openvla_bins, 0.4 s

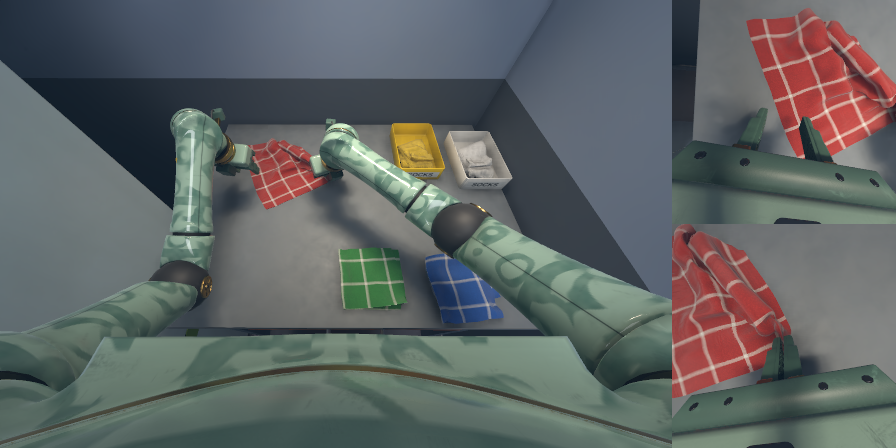R -27 -159 686, -17 3 98, 93 -32 17, 3. L -256 -157 641, 6 9 99, 99 12 -7, 46. Base. Head 0 60. Camera 1345, 0 -50 -87

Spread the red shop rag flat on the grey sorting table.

123 128 128 127 127 127 0 125 129 127 128 128 127 105 128 127 126 128 128
